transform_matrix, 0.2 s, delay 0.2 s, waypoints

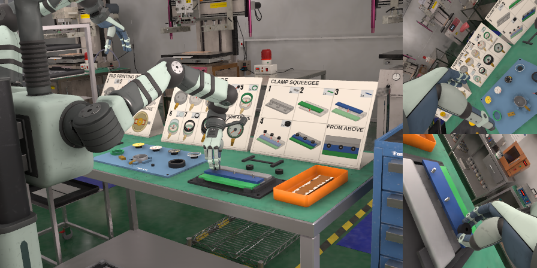R 485 -244 850, 0 0 -100, -93 -36 0, 19, tips 12 23 104, 20 54 105, 5 55 105, -9 36 47. L 442 124 1218, 0 0 -100, -100 0 0, 81, tips 13 10 103, 18 -89 104, 3 -89 105, -11 -90 102. Base. Camera -610 -1126 1298, 74 63 -24, 64 -77 -6
right matrix: 0.362 -0.932 -0.001 0.485 -0.932 -0.362 -0.005 -0.244 0.004 0.003 -1.000 0.850; gripper: 0.019; thumb: 0.012 0.023 0.104; index: 0.020 0.054 0.105; middle: 0.005 0.055 0.105; ring: -0.009 0.036 0.047
left matrix: 0.000 -1.000 -0.001 0.442 -1.000 0.000 0.000 0.124 0.000 0.001 -1.000 1.218; gripper: 0.081; thumb: 0.013 0.010 0.103; index: 0.018 -0.089 0.104; middle: 0.003 -0.089 0.105; ring: -0.011 -0.090 0.102
base: 0.000 0.000 0.000

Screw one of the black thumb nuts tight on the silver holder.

right matrix: -0.349 -0.937 -0.005 0.483 -0.937 0.349 -0.005 -0.246 0.007 0.003 -1.000 0.849; gripper: 0.004; thumb: 0.014 0.038 0.100; index: 0.019 0.049 0.104; middle: 0.004 0.048 0.103; ring: -0.009 0.035 0.048
left matrix: 0.000 -1.000 -0.001 0.442 -1.000 0.000 0.000 0.123 0.000 0.001 -1.000 1.218
